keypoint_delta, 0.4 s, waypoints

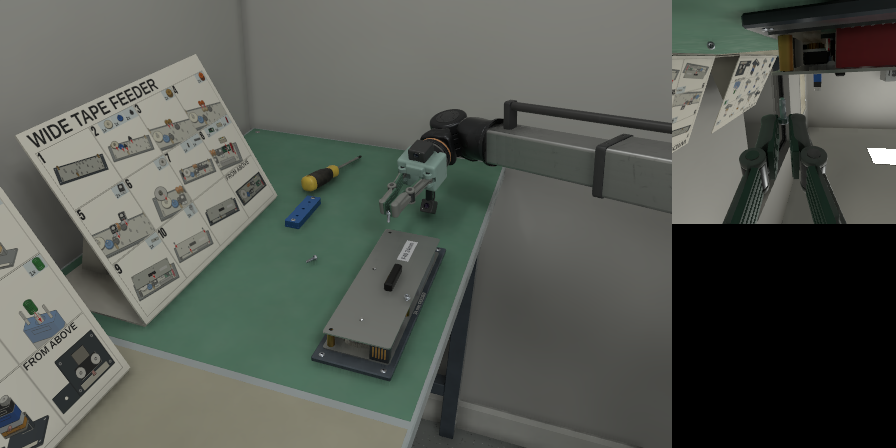R 91 479 894, -54 22 -82, 83 -2 -55, 8. Base. Camera 561, 0 50 87, 100 0 0

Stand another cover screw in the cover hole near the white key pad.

R502517499509489491496490500
